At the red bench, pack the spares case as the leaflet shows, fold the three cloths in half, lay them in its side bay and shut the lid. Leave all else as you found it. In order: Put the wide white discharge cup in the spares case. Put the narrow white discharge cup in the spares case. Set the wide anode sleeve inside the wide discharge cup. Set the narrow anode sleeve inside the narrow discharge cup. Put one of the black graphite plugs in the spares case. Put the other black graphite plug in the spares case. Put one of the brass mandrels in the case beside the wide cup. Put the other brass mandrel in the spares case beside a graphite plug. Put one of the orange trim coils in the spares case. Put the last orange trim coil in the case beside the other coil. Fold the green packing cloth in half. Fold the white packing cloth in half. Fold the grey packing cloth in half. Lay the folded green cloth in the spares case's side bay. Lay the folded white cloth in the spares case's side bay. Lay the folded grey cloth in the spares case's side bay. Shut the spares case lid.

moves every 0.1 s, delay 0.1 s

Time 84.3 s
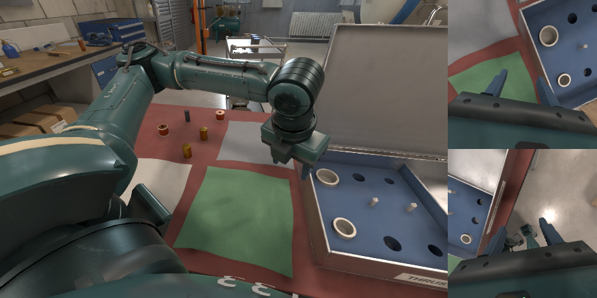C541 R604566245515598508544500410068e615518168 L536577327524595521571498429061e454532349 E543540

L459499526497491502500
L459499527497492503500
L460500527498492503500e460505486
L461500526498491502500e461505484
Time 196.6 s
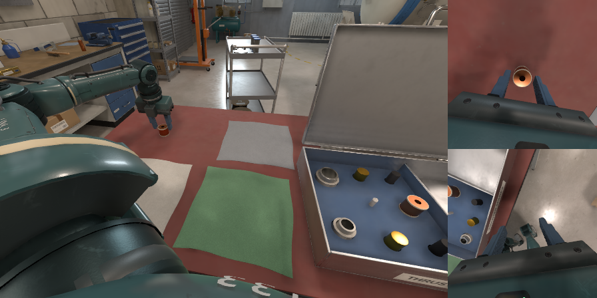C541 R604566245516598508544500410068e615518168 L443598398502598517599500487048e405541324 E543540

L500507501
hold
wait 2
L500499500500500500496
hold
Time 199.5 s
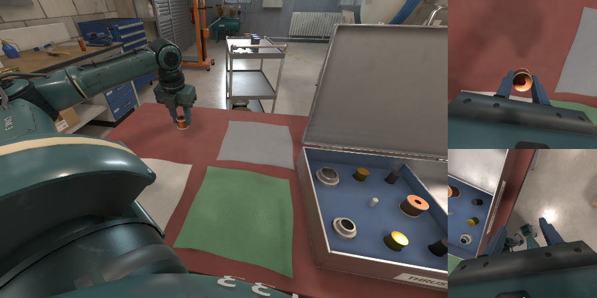C541 R604566245516598508544500410068e615518168 L471582380504598517597501475035e410541330 E543540

Re500501500 L543495476500506500500e519499516
L543495475500506499500
L542493476500506499500
L541495475499506500500
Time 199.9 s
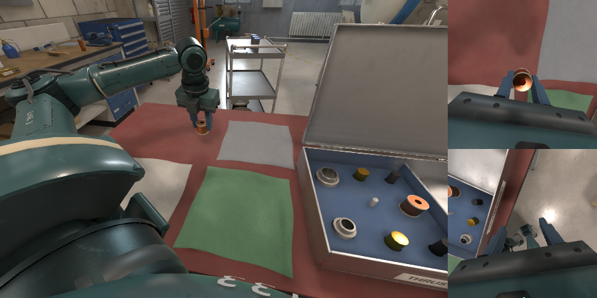C541 R604566245516598508544500410068e615518168 L489580370505598517594501467035e419540337 E543540

L542495475500506500500
L542495475500506500500
L542495476500506500500
L541495476500505500500
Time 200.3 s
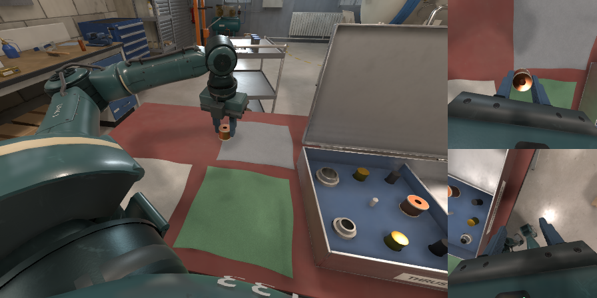C541 R604566245516598508544500410068e615518168 L505578361506599516592501460035e429540342 E543540

L542495475500505499500e537495513
L542496475500506499500e540494511
L542496475500507500500e543493509
L542497475500507500500
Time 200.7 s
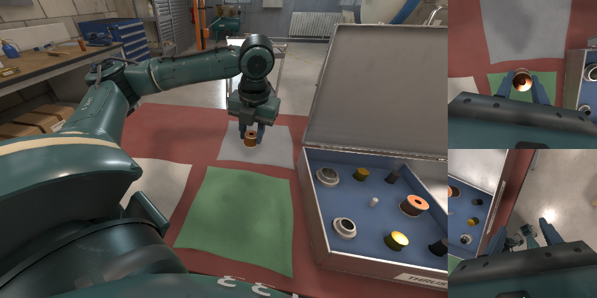C541 R604566245516598508544500410068e615518168 L524576349508599515587501451035e451538349 E543540

L542497474500507499500
L542497475500508499500
L541498475500508500500
L542498474500508500500
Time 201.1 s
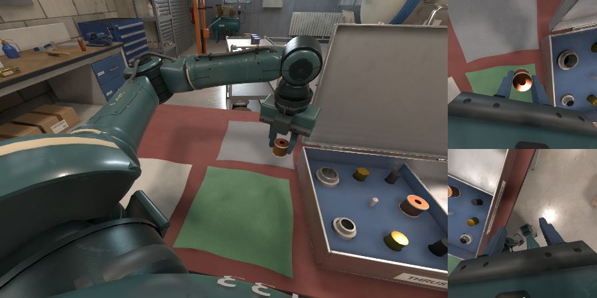C541 R604566245516598508544500410068e615518168 L540575340509599515582501443035e465537350 E543540

L542499474500508500500e544495493
L541498475500508499500e543494490
L541499475500508499500e541495488
L542500476500508499500
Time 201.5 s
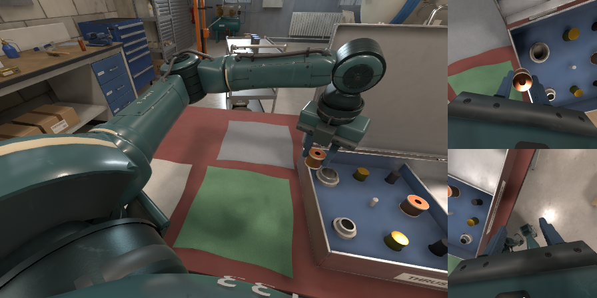C541 R604566245516598508544500410068e615518168 L558574329510599513575501434035e484535347 E543540

L543503478500506500500
L543505481500503500500
L543507483
L542508485
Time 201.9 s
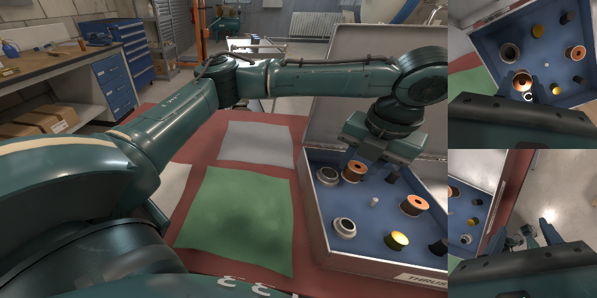C541 R604566245516598508544500410068e615518168 L576576319511599512569501428035e502535339 E543540

L533507488
L523505493
L511502497
hold
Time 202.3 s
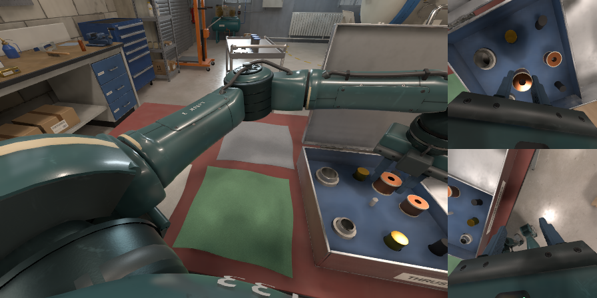C541 R604566245516598508544500410068e615518168 L590579314512599512569501428035e514536331 E543540

hold
hold
hold
L499506501
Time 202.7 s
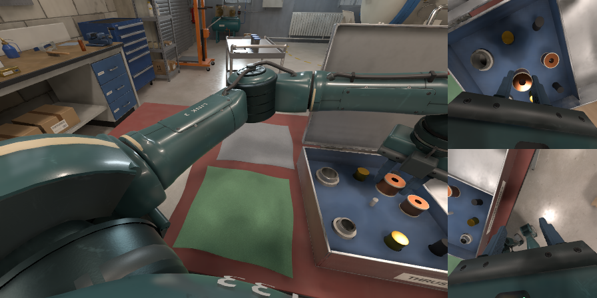C541 R604566245516598508544500410068e615518168 L591579314512599512569501428035e515536330 E543540

L499512501
L499513500e498505502
L500509500e499502501
L500507500e498501501
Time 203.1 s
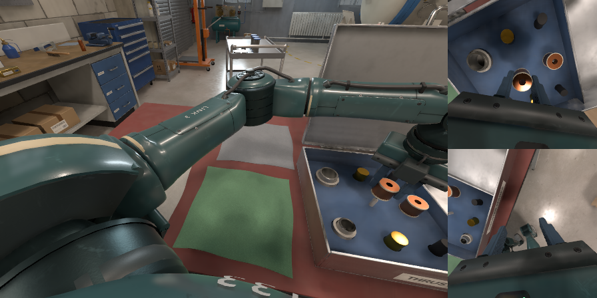C541 R604566245516598508544500410068e615518168 L591584314512599512569501428035e514538331 E543540

L500507500
hold
hold
hold
L500501500
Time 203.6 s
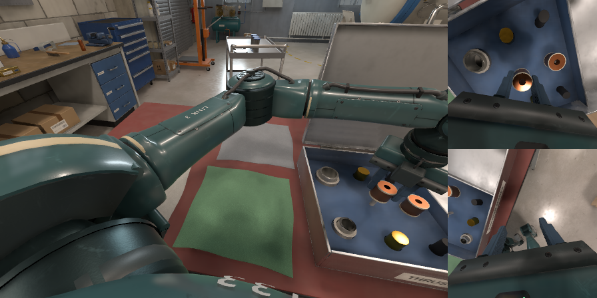C541 R604565245515598508544500410068e615518168 L591585314512599512569501428035e514538331 E543540

L500503500
L500505499
L499505499
L499505500
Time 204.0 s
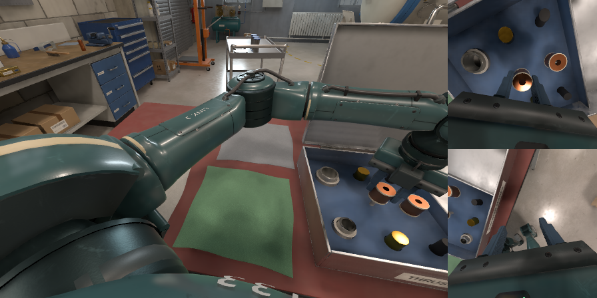C541 R604565245516598508544500410068e615518168 L591587314512599512569501428035e514539331 E543540

L500506501
L500506500
L500506499
L500506500
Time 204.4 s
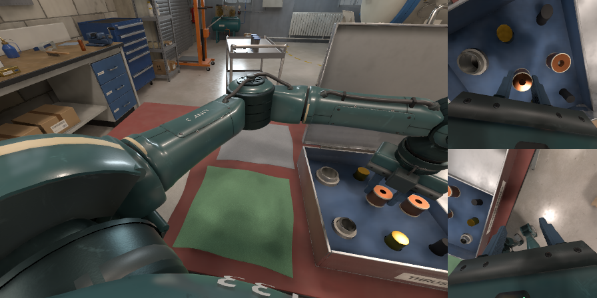C541 R604565245515598508544500410068e615518168 L591590314512599512569501428035e514540331 E543540

L500507500
L500506500
L500505500
hold
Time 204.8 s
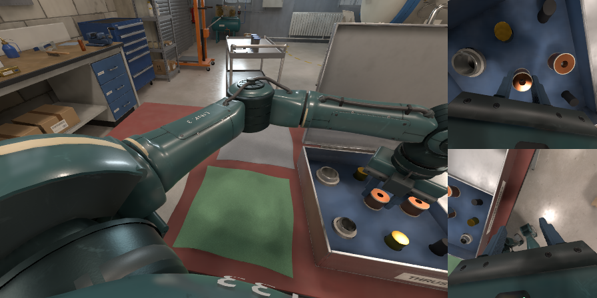C541 R604565245516598508544500410068e615518168 L591593314512599512569501428035e514542331 E543540

hold
hold
L500499500500500500510
L500500500500500500509
hold
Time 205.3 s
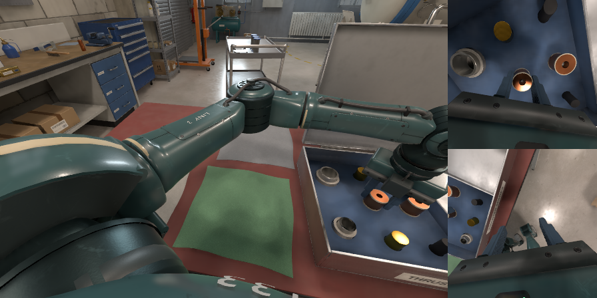C541 R604565245516598508544500410068e615518168 L591593314512599512569501428037e514542331 E543540

hold
hold
hold
L500488500
L500475500
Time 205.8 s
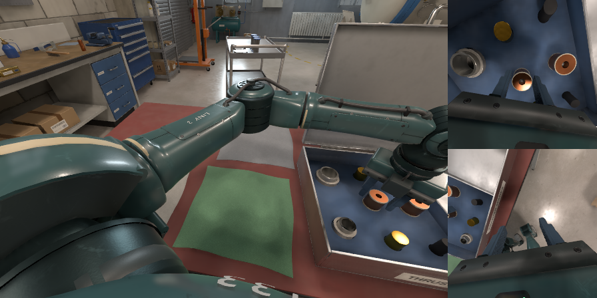C541 R604565245515598508544500410068e615518168 L591591314512599512569501428044e514542331 E543540

L500463500
L500459500
L500465500e501479497
L500476500
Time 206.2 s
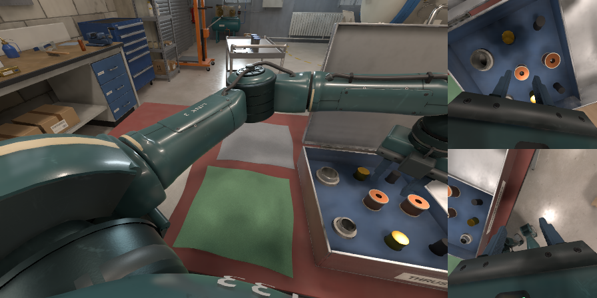C541 R604565245516598508544500410068e615518168 L591577314512599512569500428044e514536330 E543540

L500489500
hold
hold
hold
B499499505
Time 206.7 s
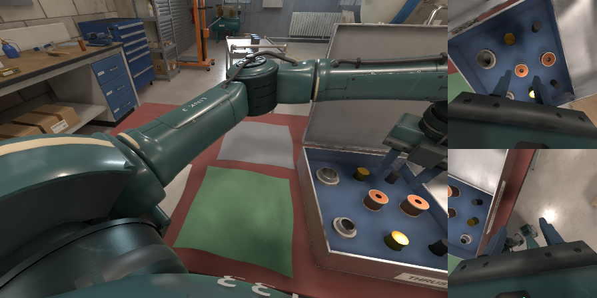C541 R604566245516598508544500410068e615518168 L591573314512599512569501428044e515532330 E543540

L500500500 B495496518
B490492536
B486488552
B484486561
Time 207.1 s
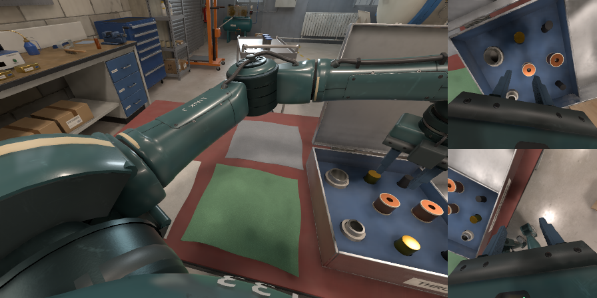C541 R604566245515598508544500410068e615518168 L591573314512599512569501428044e515532330 E543540

B484486561
B486488555
B490491541
B494495523
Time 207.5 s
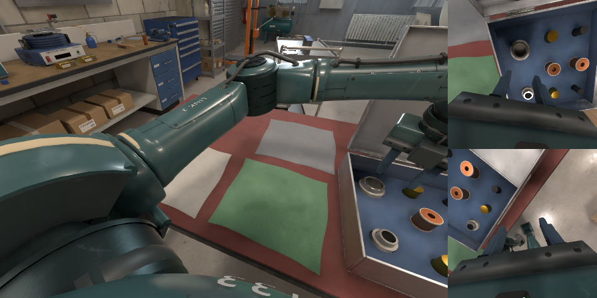C541 R604566245516598508544500410068e615518168 L591573314512599512569500428044e515532330 E543540

hold
hold
hold
hold
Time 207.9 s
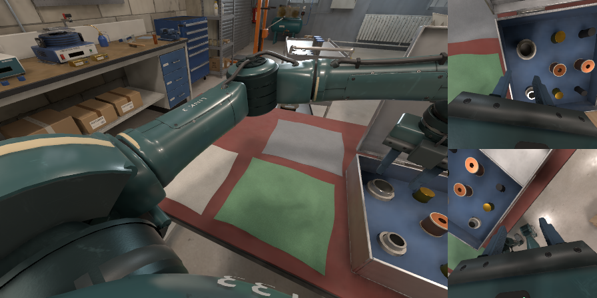C541 R604566245516598508544500410068e615518168 L591573314512599512569501428044e515532330 E543540

hold
R491502507500498501496 L495500503500499500506
R481504514499495501500 L490501507499498501500
R472505522498493501500 L485502512498497501500
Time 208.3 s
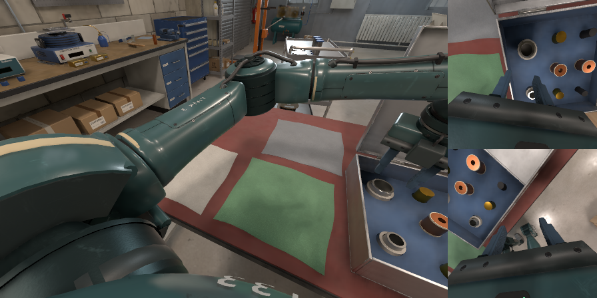C541 R600567248514599508547500412064e616516172 L589573315511599512570501429050e513532331 E543540

R468506526498492502496 L483502514498497501500
R465507527499491502500e499482541 L482502514498496502500
R464507528499490502496 L481502514498496502500
R464507527498490502500 L481502514498496502500
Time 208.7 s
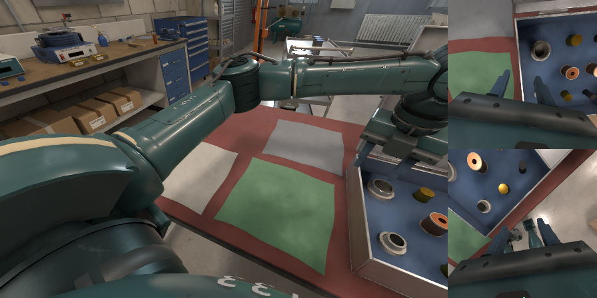C541 R586569259511599507558499418056e616509189 L581574321509599510574500433050e507534336 E543540

R464507527498491503496 L481502514498496502500
R465507527499491503500e492492543 L482502514498496502500
R464507527499491503500e489492543 L481502514498496501500
R464507527499491502500 L481502514498496501500
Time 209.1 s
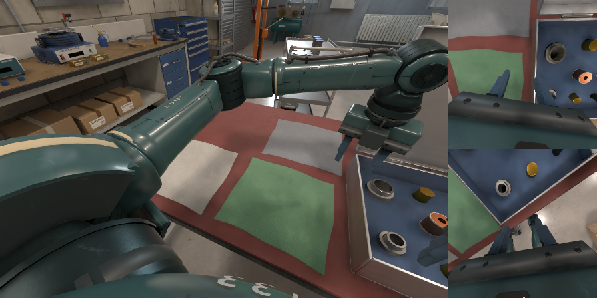C541 R571572270507600505568499427052e613505208 L573575327506600507578500437050e499535341 E543540

R464507527499491502500 L481503514498496502500
R464508526498491502500 L482503513498496502500
R463508525498492502497 L482503513498497502500
R463508524499492502500e478501539 L481504513498496501500e482500507
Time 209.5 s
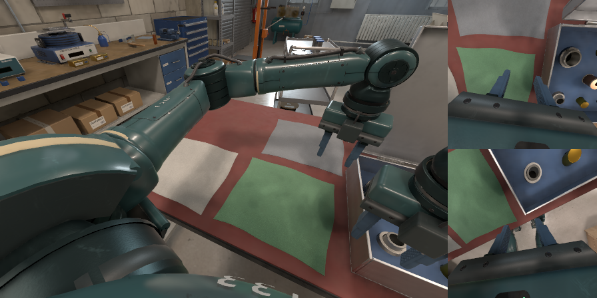C541 R556576281504600503577499436049e606506227 L566576333503600504581500442050e492537344 E543540

R463508524499493501500 L481505513498496501500
R463509524499493501500 L481505512499496501500
R462509524499493501500 L481507512498496502500
R463509523499494501500 L482507512498496502500
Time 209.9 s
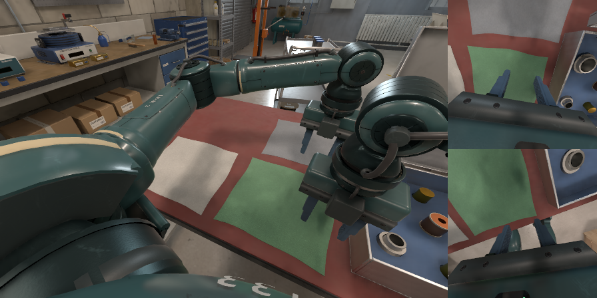C541 R540579292502600501583499445049e595508243 L557579338502600502585500447050e484538347 E543540

R465508522499494501500 L483507512498496501500
R473506517500495501500 L486505509499497501500
R482504511500497501500e484503512 L491503506499498501500
R491502505500498501500 L496501503
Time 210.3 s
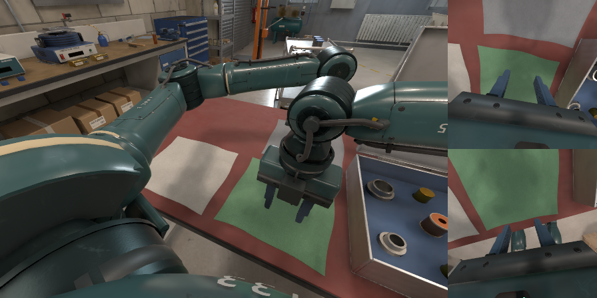C541 R528582299501600500587499450049e585511253 L552581342500600500587500450050e479540348 E543540

R497501502 L498500501500499500500
L500500500
hold
hold
hold
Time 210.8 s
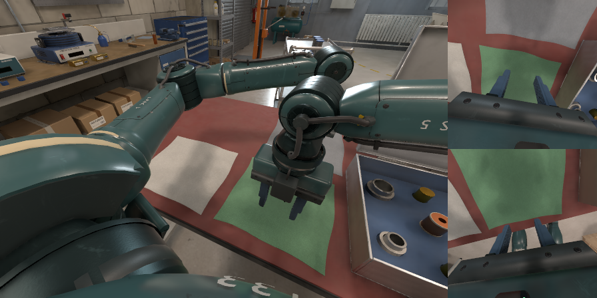C541 R527582300500600500587500451049e585511253 L551581342500600500587500451050e479540349 E543540

R500508501 L500508501
R500516501 L500516501
R499524501 L499524502
R498528501 L499528502
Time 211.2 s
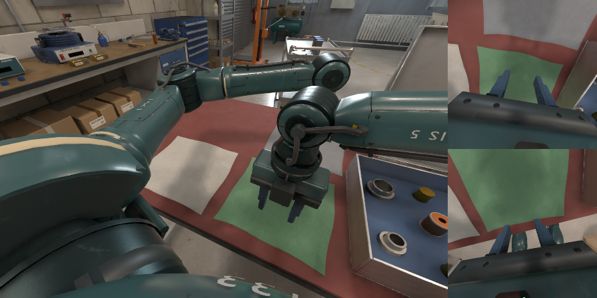C541 R527588300500600500587500451049e584514255 L551587343500600500587500451050e478542349 E543540

R498531501 L499531502e498512500
R499530501 L500530502e497510500
R500524501 L500524501e497507500
R500516501 L500516501e498505500
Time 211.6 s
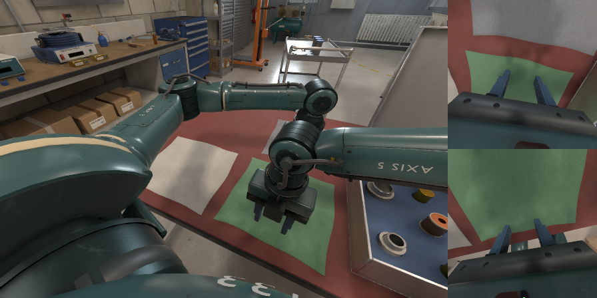C541 R527600300500600500587500451049e584520258 L551599344500600500587500451050e477547349 E543540

R499509500 L500509500e498503500
R499506500 L500506500e498503500
R500505500 L500505500e498503500
R501505500 L500505500
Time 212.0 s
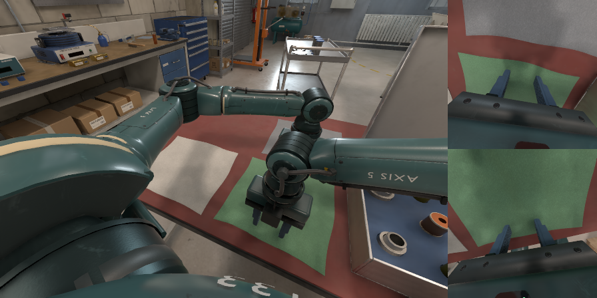C541 R526603300500600500587500451049e583521258 L551602344500600500587500451050e477548349 E543540

R500505500 L500505500
R500505500 L500505500
hold
hold
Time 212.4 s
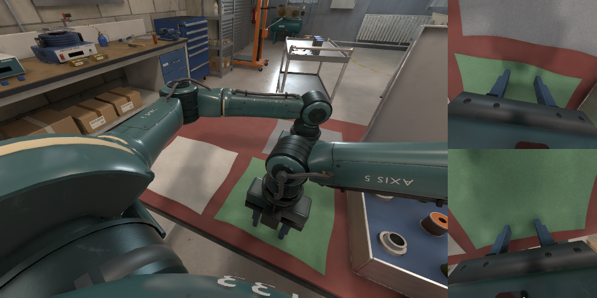C541 R527605301500600500587500451049e583522259 L551603344500600500587500451050e477549349 E543540

R500502500500500500495 L500502500500500500494
hold
hold
hold
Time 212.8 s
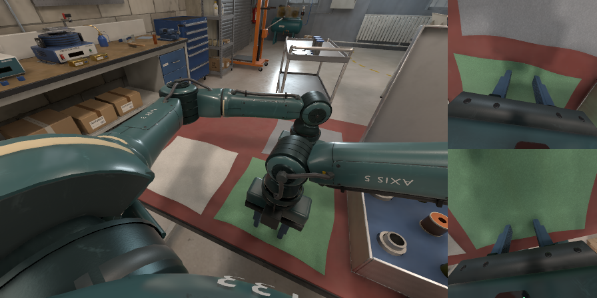C541 R527604301500600500587500451044e583522259 L551603344501600500587500451044e477549349 E543540

R500502500500500500494 L499502501500500501494
hold
R500502500500500500497 L499502501500500500497
hold
